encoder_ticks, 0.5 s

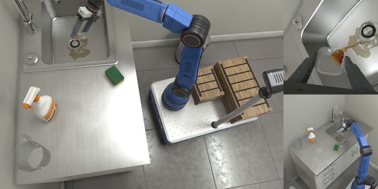R joints 38 5 87 35 70 13, 890 -370 970, 57 24 -79, -65 -45 -61, 70. Camera 849 400 2037, -18 -31 -93, -96 27 9
2482,2109,3041,2447,2846,2195,70

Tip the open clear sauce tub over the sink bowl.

2509,2095,3089,2554,2809,2398,68
